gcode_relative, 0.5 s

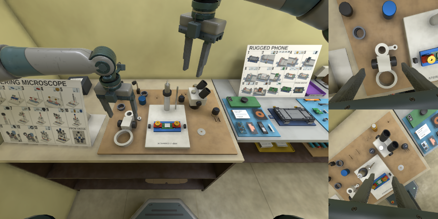R 570 -106 301, 1 1 -100, -71 -71 -1, 51. L 508 187 107, -1 1 -100, -9 -100 0, 106. Base. Head 0 48. Camera 135 0 561, 67 0 -74, 0 -100 0

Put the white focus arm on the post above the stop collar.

T1 G91 G1 X-50.3 Y-106.6 Z-0.4
T2 G91 G1 X-0.1 Y-0.4 Z-5.9
